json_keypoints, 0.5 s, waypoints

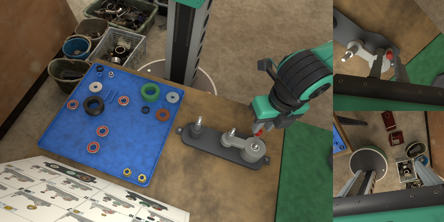R 398 -379 1161, 0 0 -100, 0 -100 0, 110. L 445 430 936, -1 1 -100, -58 81 1, 24. Camera 822 317 1472, -48 -20 -85, -44 89 4
{"right": {"points": [398.4, -379.2, 1281.2, 398.0, -313.8, 1161.4, 398.0, -443.8, 1161.0]}, "left": {"points": [446.2, 429.5, 1055.8, 432.1, 448.3, 936.1, 457.9, 412.2, 935.6]}}

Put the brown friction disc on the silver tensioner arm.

{"right": {"points": [398.0, -379.5, 1281.2, 397.9, -314.4, 1161.2, 397.7, -444.3, 1161.1]}, "left": {"points": [459.4, 341.3, 1118.8, 450.0, 378.5, 999.2, 467.6, 306.2, 998.5]}}
